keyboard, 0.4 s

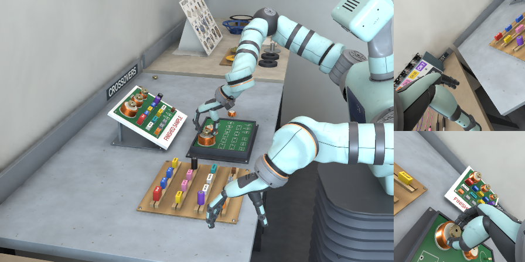R 35 626 1386, 1 100 1, -91 0 42, 30, tips 12 18 104, 18 60 105, 4 60 105. L 83 544 789, 0 100 0, 100 0 -5, 81, tips 13 10 103, 18 -89 104, 3 -90 105. Base. Camera 1538, 0 41 91, 100 -1 0

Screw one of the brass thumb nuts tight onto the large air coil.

R> d1 r1 s1 q40 x1
